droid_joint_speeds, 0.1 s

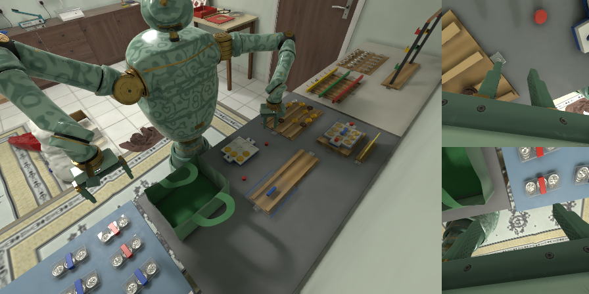R joints 22 132 -31 127 138 -67 30, 310 -456 215, 0 0 -100, 0 -100 0, 110. L joints 98 62 -111 126 101 -85 46, 385 262 51, 0 -1 -100, -71 -71 1, 40. Torso joints 291. Base. Camera 811 -423 741, -53 44 -73, 68 73 -6

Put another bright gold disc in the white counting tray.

[0.00, 0.00, 0.00, 0.00, 0.00, 0.00, 0.00, 0.00, -0.02, 0.49, 0.11, -0.42, 0.18, 0.02, -0.95, 0.63, 0.000, 0.000, 0.000, 0.00]
